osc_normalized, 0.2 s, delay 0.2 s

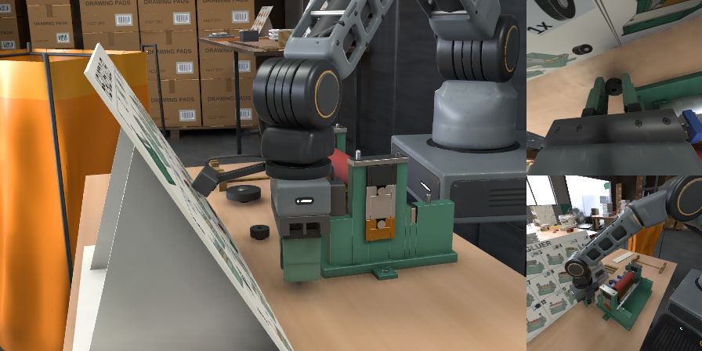R 418 428 28, 0 0 -100, 1 -100 0, 24. Base. Camera 490 1069 297, -5 -97 -25, -100 6 -3

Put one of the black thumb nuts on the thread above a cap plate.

[-0.017, -0.027, 0.151, 0.003, -0.002, 0.327, 0.71, 0.000, 0.000, 0.000]
